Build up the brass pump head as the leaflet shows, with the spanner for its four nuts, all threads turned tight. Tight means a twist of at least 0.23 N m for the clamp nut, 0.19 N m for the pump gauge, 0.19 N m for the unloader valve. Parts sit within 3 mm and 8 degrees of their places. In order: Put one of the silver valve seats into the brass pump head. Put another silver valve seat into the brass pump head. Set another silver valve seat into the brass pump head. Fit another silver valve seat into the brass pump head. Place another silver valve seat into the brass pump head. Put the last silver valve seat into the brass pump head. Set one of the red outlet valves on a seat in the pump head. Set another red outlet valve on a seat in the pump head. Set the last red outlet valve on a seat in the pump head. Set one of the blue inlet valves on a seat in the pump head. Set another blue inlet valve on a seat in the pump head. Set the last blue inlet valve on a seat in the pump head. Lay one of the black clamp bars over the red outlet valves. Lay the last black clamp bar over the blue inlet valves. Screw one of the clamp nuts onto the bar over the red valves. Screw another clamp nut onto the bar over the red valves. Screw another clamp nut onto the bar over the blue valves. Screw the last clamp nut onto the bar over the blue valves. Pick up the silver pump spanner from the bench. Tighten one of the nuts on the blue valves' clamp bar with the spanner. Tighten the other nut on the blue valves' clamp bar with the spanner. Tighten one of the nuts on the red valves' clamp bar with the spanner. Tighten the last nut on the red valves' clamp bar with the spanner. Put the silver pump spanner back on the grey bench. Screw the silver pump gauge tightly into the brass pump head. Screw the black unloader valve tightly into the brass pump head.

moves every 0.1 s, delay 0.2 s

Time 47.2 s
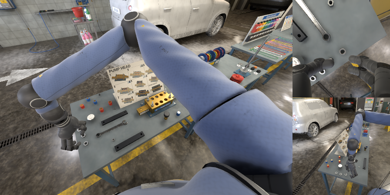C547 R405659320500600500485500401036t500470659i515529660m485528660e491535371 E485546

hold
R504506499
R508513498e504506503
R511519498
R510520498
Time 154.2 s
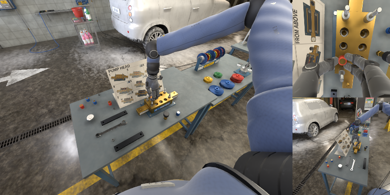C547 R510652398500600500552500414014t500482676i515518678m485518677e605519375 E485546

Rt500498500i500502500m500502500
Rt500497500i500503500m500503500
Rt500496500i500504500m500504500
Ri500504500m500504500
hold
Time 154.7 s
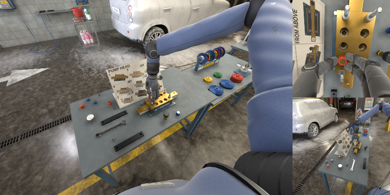C547 R510652398500600500552500414019t500479677i515521678m485520678e605519375 E485546

Ri500503500m500501500
Rm500499500
Ri500501500
Rt500499500i500499500
Rm500501500
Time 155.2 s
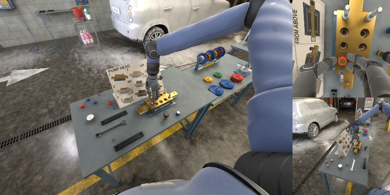C547 R510653398500600500552500414026t500476677i515525678m485523678e605519375 E485546

Rm500501500
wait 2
R499491498t500499500
R499483498
R498471499500502500500e503484494
R496463499500505500500t500496500i500504501m500504501
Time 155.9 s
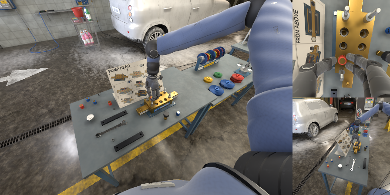C547 R510651398500600500552500414027t500475677i515524678m485524678e605518375 E485546

R489459499500510499500t500495500i500506501m500506501
R482461499500517499500t500495500i500505500m500505500
R472468499500526500500
R464476499500533500500e474493507
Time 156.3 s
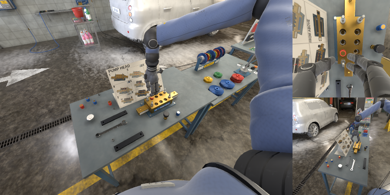C547 R507636398500600500543500410034t500471677i515528678m485527678e605511372 E485546

R458485498499539500500m500501500e465498511
R453489498500544500500e461502513
R453492498500546500500e461507513
R453491497500546500500e460508512
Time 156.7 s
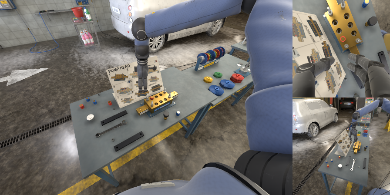C547 R493627398500600500494500400038t500469677i515529678m485529678e595507375 E485546

R453491497500546500500e460509511
R452491498501547500500e459509510
R453492498500546500500e460510509
R454492498500545500500e458500504
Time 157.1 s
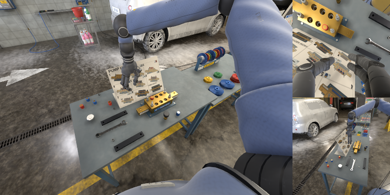C547 R473624398500600500434500425038t500469677i515529678m485529678e578509379 E485546

R455492498501544500500e457492500
R454492497501544500500e458496500
R455491498501543501500e457487495
R458493498500541501500e456478490
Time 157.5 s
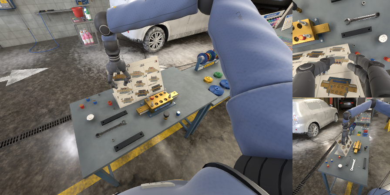C547 R455621397501600500402501480038t500469677i515529678m485529678e560508381 E485546

R463498498500536500500e462489493
R468507498501531500500e470510501
R475522498501525501500e478526507
R479534499501521501500e480532508
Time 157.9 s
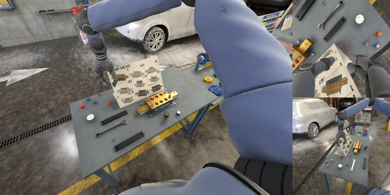C547 R438620397501600499406501535038t500469677i515529678m485529678e542502378 E485546

R485545498500515501500e482537509
R489550498500510500500e485536508
R494546498500506500500
R496539498501503501500
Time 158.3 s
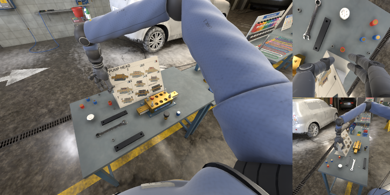C547 R430636397500600499420501559038t500469677i515529678m485529678e533513381 E485546

R499527498501501501500
R500518498
R499508499
hold
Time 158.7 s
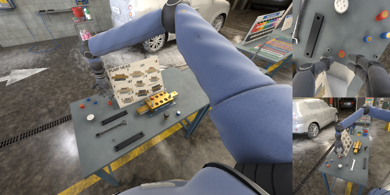C547 R429651396500600499422501563038t500469677i515529678m485529678e530525383 E485546

hold
hold
hold
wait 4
R500505498
